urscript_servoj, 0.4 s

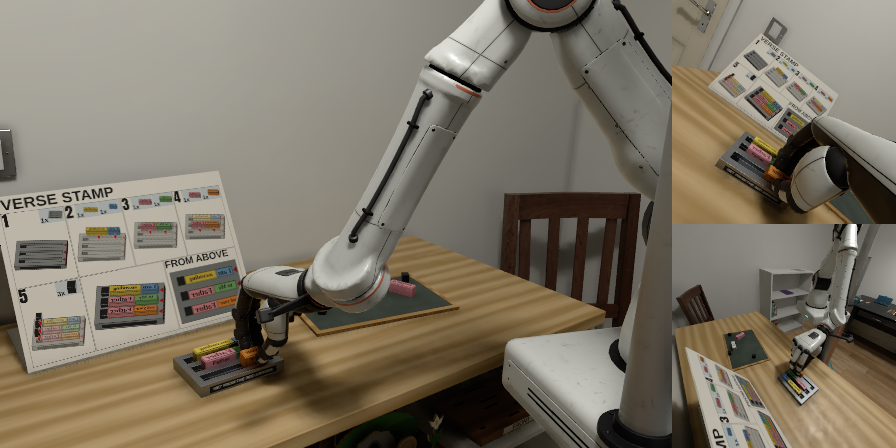R joints -69 32 123 -129 50 141, 404 501 48, 32 14 -94, 87 34 34, 12, tips 21 51 176, 34 84 178, 9 85 177, -14 61 80, -31 60 72. Torso joints 555. Camera -533 620 548, 92 -24 -29, -25 -97 2
servoj([-1.2032, 0.5563, 2.1547, -2.2506, 0.8723, 2.4657])
rq_move(232)
set_thumb([0.021, 0.051, 0.176])
set_index([0.034, 0.084, 0.178])
set_middle([0.009, 0.085, 0.177])
set_ring([-0.014, 0.061, 0.080])
set_little([-0.031, 0.060, 0.072])
set_torso([0.555])

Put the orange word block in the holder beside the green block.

servoj([-1.1487, 0.5246, 2.0976, -2.0140, 0.6630, 2.3008])
rq_move(255)
set_thumb([0.023, 0.070, 0.169])
set_index([0.032, 0.074, 0.174])
set_middle([0.008, 0.075, 0.173])
set_ring([-0.014, 0.061, 0.079])
